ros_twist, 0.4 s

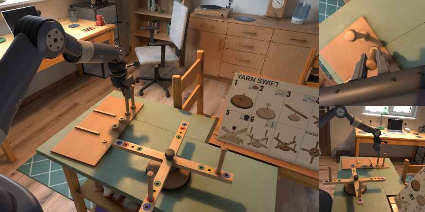R 725 3 123, 24 -6 -97, -25 -97 0, 20. Base. Camera -12 -517 682, 74 35 -57, 45 -89 2

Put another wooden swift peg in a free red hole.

twist: {linear: {x: -0.015, y: -0.115, z: 0.112}, angular: {x: 0.00, y: 0.00, z: 0.00}}
gripper: {position: 0.000}
cmd_vel: {linear: {x: 0.000, y: 0.000}, angular: {z: 0.000}}
